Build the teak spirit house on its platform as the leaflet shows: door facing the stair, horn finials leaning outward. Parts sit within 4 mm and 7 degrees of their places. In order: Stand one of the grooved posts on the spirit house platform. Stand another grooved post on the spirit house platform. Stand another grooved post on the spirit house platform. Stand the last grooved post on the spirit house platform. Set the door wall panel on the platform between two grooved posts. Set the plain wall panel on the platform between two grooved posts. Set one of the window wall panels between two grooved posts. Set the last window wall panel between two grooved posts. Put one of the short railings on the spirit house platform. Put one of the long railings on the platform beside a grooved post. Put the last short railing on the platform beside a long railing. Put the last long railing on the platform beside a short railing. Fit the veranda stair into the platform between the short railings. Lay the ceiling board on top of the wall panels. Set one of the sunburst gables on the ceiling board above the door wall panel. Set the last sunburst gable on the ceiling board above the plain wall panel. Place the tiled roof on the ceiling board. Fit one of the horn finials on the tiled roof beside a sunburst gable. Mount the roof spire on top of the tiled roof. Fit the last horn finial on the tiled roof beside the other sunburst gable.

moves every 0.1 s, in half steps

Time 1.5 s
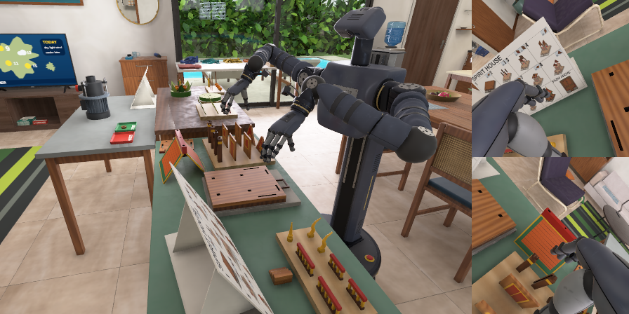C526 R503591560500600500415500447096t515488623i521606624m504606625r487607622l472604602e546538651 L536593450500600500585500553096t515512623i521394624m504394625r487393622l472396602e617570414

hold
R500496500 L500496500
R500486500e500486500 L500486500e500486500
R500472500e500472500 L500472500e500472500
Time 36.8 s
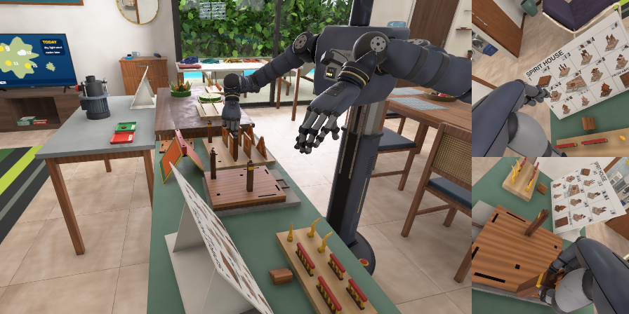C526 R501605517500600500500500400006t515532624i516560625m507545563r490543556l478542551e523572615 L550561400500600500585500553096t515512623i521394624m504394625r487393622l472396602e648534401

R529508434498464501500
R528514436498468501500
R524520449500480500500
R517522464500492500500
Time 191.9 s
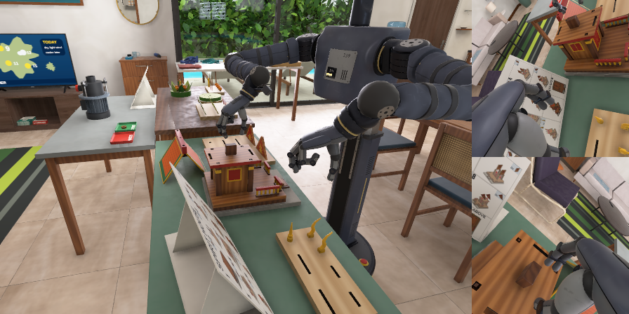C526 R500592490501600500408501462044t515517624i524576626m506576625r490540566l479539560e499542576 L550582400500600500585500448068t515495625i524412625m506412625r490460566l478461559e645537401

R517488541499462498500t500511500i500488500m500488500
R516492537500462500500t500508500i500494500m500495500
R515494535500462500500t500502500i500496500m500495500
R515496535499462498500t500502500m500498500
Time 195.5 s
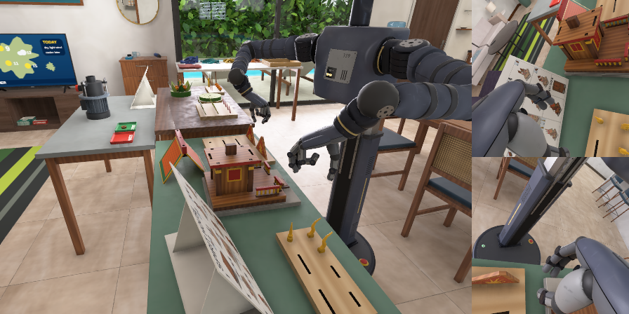C526 R529603558501600500598499480024t515528624i523566625m506567625r490540566l479539560e518534633 L550581400500600500585500448068t515495625i524412625m506412625r490460566l478461559e645537401

R514522531502462499500
R514524531500462500500
R514528531500462500500
R514534531500462500500
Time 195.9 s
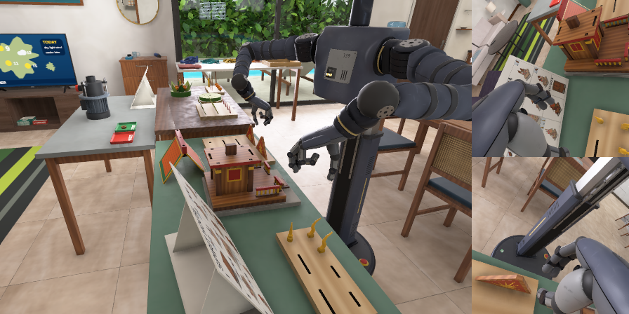C526 R532608564501600500600499505024t515528624i523566625m506567625r490540566l479539560e517536631 L550581400500600500585500448068t515495625i524412625m506412625r490460566l478461559e645537401

R514544531500464500500
R513552529500468500500e494512489
R508552523500480500500e493510488
R504546511500490500500
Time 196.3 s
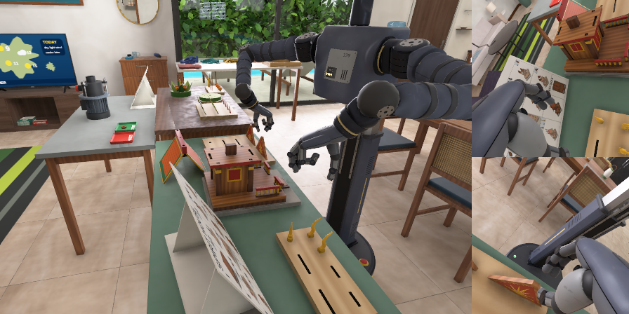C526 R534619570501600500596498527024t515528624i523566625m506567625r490540566l479539560e516538629 L550581400500600500585500448068t515495625i524412625m506412625r490460566l478461559e645537401

R504528505
hold
hold
hold
hold
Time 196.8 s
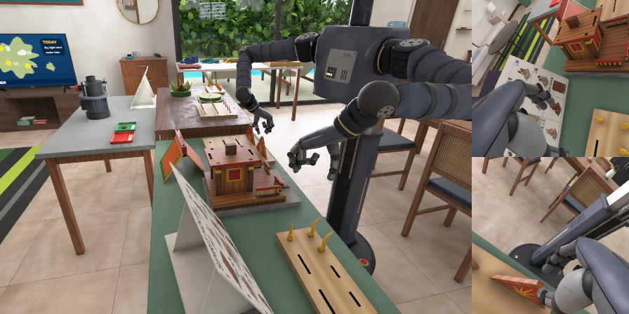C526 R535621570501600501596498528024t515528624i523566625m506567625r490540566l479539560e516539629 L550581400500600500585500448068t515495625i524412625m506412625r490460566l478461559e645537401

R499516498
R499534498
R500542500
R500538500
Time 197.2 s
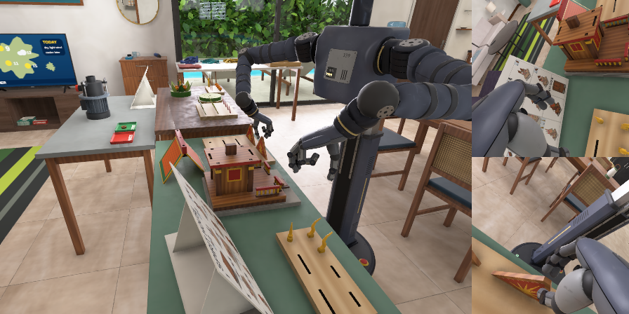C526 R534628570502600501596498528024t515528624i523566625m506567625r490540566l479539560e515542627 L550582400500600500585500448068t515495625i524412625m506412625r490460566l478461559e645537401

R500530500
R500522500
R501512502
hold
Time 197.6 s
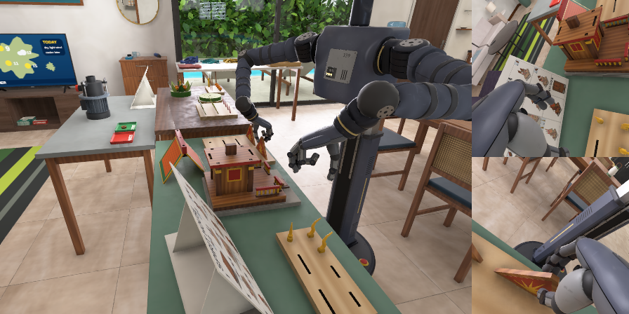C526 R534632570502600501596498528024t515528624i523566625m506567625r490540566l479539560e514544625 L550581400500600500585500448068t515495625i524412625m506412625r490460566l478461559e645537401

R500500500
Rt500504500i500497500m500496500
Rt500505500i500496500m500495500
Rt500505500i500496500m500495500
Rt500504500i500495500m500495500
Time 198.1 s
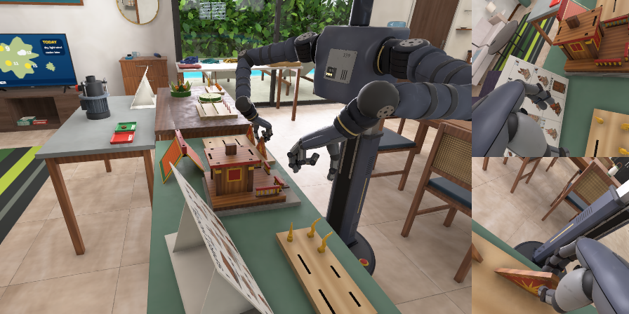C526 R534632570501600501596498528015t515532624i523562625m506562625r490540566l479539560e514544625 L550581400500600500585500448068t515495625i524412625m506412625r490460566l478461559e645537401

Rt500504500i500496500m500495500
Rt500504500i500495500m500495500
Rt500504500i500495500m500495500
Rt500504500i500495500m500495500
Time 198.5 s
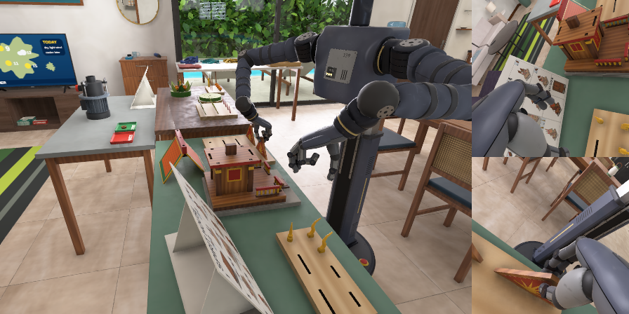C526 R534632570501600501596498528006t515536624i523557626m506557626r490540566l479539560e514544625 L550581400500600500585500448068t515495625i524412625m506412625r490460566l478461559e645537401

Rt500499500i500495500m500500499
Rt500508497i499497498m500497498r500500499l500500499
Rt501516494i499494497m499494496r500500497l500500497
Rt502523491i498492496m499490496l501500497
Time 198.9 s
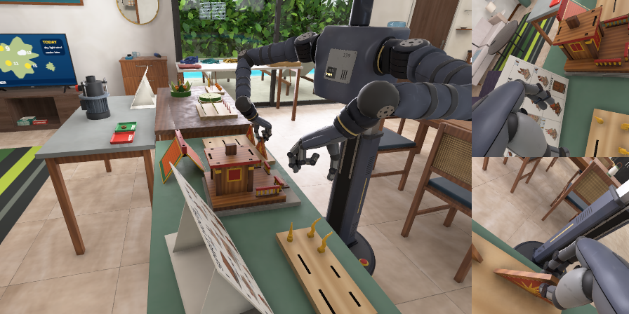C526 R534632570501600501596498528004t515536624i523555625m506556625r490540565l478539559e514544625 L550581400500600500585500448068t515495625i524412625m506412625r490460566l478461559e645537401

R500498500r500500497
R500486500i498491496r500500497l501501498
R500470500t502520492l501501498
R501452497m500491495r500500497l500500498
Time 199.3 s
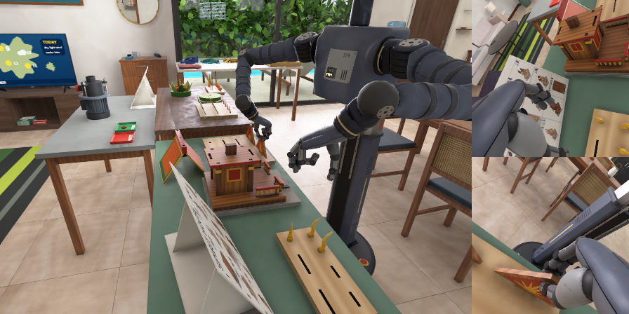C526 R534629570502600501596498528003t515537624i523555625m506555625r490540561l479540555e515543626 L550582400500600500585500448068t515495625i524412625m506412625r490460566l478461559e645537401

R498436490r500500497l500500498
R495420474
R490412457r500501497l500501498
R485414437e470484460
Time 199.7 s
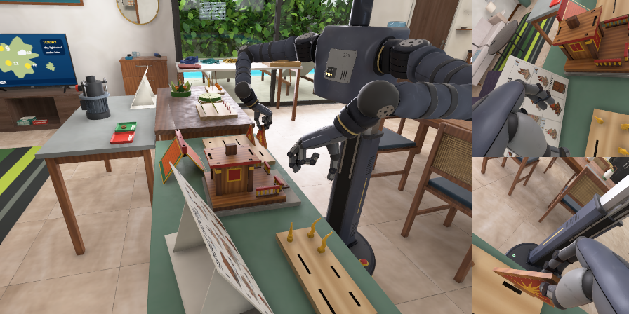C526 R533613565501600500596499528003t515538624i524555625m507555625r490540558l479540553e514539627 L550581400500600500585500448068t515495625i524412625m506412625r490460566l478461559e645537401

R483422425500502500500e463484446
R481432415m498490495r500501499l500501498
R482442411
R480448405
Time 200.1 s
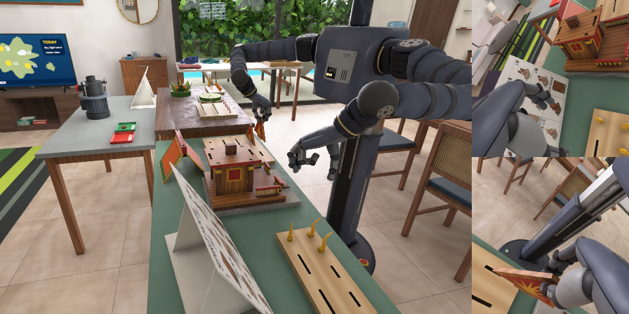C526 R529598547501600500596499527003t515538624i524555625m506555625r490541557l478541551e506536613 L550581400500600500585500448068t515495625i524412625m506412625r490460566l478461559e645537401

R479452403500502500500r499501499
R478458401
R478462399e477490402
R478468399e482484400
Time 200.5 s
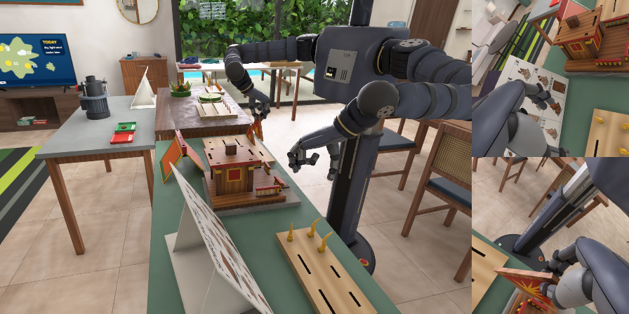C526 R525589526502600501596498526003t515538624i524555625m505555625r490542556l478542551e499535593 L550581400500600500585500448068t515495625i524412625m506412625r490460566l478461559e645537401

R477470398500502500500
R478476395
R478482395498502501500
R478490401
